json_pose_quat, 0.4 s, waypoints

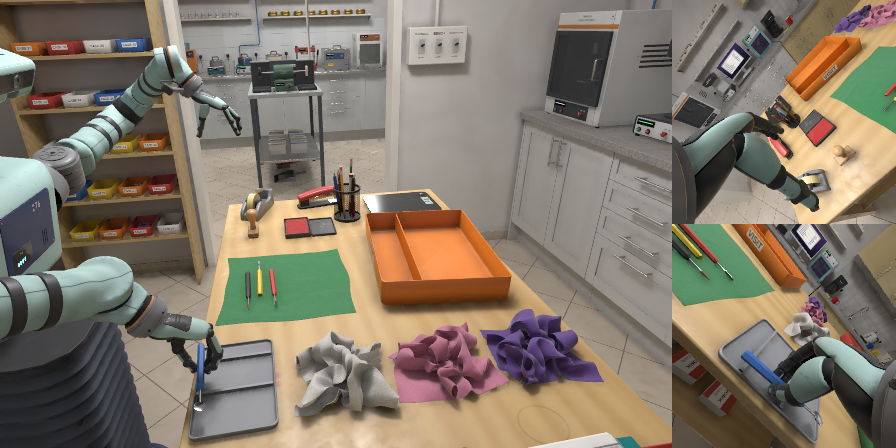R 466 -285 947, 6 0 -100, 100 5 6, 8, tips 12 28 104, 18 47 106, 3 49 105. L 463 316 1196, 0 0 -100, -100 0 0, 81, tips 13 10 103, 18 -89 104, 3 -90 105. Base. Camera 625 -868 1448, 11 90 -41, 99 -13 -3
{"right": {"position": [0.466, -0.285, 0.947], "rotation": [0.022, 0.689, 0.724, 0.019], "gripper": 0.008, "thumb": [0.012, 0.028, 0.104], "index": [0.018, 0.047, 0.106], "middle": [0.003, 0.049, 0.105]}, "left": {"position": [0.463, 0.316, 1.196], "rotation": [0.001, -0.707, 0.707, 0.001], "gripper": 0.081, "thumb": [0.013, 0.010, 0.103], "index": [0.018, -0.089, 0.104], "middle": [0.003, -0.090, 0.105]}, "base": [0.000, 0.000, 0.000]}

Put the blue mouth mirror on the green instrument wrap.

{"right": {"position": [0.474, -0.254, 0.970], "gripper": 0.000, "thumb": [0.013, 0.035, 0.102], "index": [0.017, 0.042, 0.104], "middle": [0.003, 0.048, 0.105]}, "left": {"rotation": [0.001, -0.707, 0.707, 0.002]}}
